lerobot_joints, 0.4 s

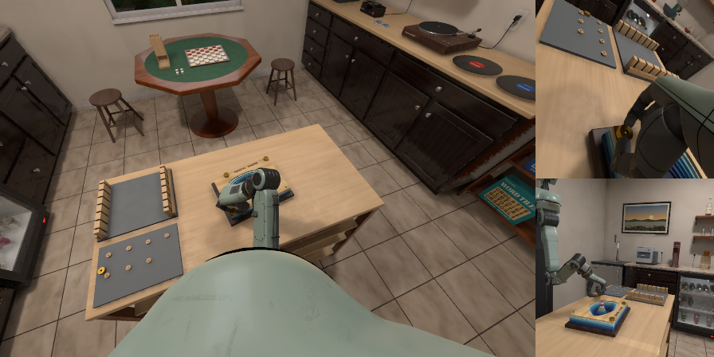R joints 9 7 115 41 -108 -61, 495 70 63, 1 4 -100, 33 94 4, 8, tips 22 36 128, 24 74 130, 8 54 75, -13 51 67. Torso joints 625. Base. Camera 102 -11 796, 59 -9 -80, -15 -99 0
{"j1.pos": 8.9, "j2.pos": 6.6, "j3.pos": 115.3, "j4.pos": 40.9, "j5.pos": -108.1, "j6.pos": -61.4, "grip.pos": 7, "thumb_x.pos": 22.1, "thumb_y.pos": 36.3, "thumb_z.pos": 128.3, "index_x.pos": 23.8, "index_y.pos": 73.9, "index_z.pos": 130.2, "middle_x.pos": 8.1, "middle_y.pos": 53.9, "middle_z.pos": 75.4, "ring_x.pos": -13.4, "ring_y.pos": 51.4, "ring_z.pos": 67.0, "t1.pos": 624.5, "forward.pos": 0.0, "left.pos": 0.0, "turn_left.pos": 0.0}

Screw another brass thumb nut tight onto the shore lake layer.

{"j1.pos": 8.6, "j2.pos": 3.0, "j3.pos": 119.9, "j4.pos": 37.2, "j5.pos": -102.6, "j6.pos": -53.8, "grip.pos": 0, "thumb_x.pos": 23.2, "thumb_y.pos": 42.1, "thumb_z.pos": 126.0, "index_x.pos": 24.9, "index_y.pos": 67.7, "index_z.pos": 127.6, "middle_x.pos": 8.1, "middle_y.pos": 53.5, "middle_z.pos": 76.1, "ring_x.pos": -13.3, "ring_y.pos": 51.4, "ring_z.pos": 66.9, "t1.pos": 624.5, "forward.pos": 0.0, "left.pos": 0.0, "turn_left.pos": 0.0}
